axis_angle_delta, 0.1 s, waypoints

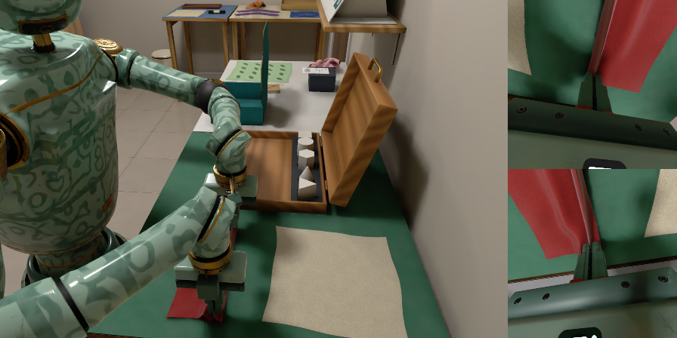R 500 -289 810, -1 0 -100, 100 2 -1, 2. L 499 -73 811, -1 0 -100, -100 -2 1, 2. Base. Camera 612 -658 1360, -9 82 -56, 100 10 -1

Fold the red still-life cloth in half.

right position: 1.6 0.0 -0.6; rotation: 0.00 -1.00 0.03 0.5; gripper: 0.0
left position: 1.6 -0.1 -0.6; rotation: -0.38 -0.49 -0.79 0.6; gripper: 0.2
base: 0.0 0.0 -0.1
